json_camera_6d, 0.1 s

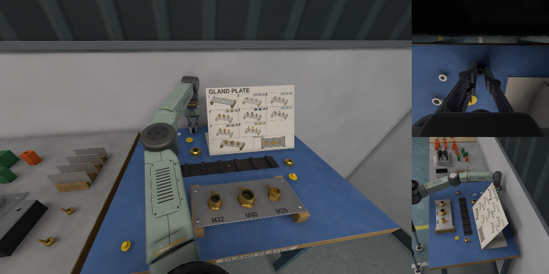R -72 -48 783, 0 81 59, 99 -8 11, 15. Base. Camera 1322, 0 -81 -58
{"arm": {"position": [-0.072, -0.048, 0.783], "rotation": [-0.134, -0.583, 0.801, 0.991, -0.078, 0.109], "gripper": 0.015}, "base": [0.000, 0.000, 0.000]}

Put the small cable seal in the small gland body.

{"arm": {"position": [-0.072, -0.055, 0.777], "rotation": [-0.133, -0.583, 0.801, 0.991, -0.078, 0.108], "gripper": 0.010}, "base": [0.000, 0.000, 0.000]}
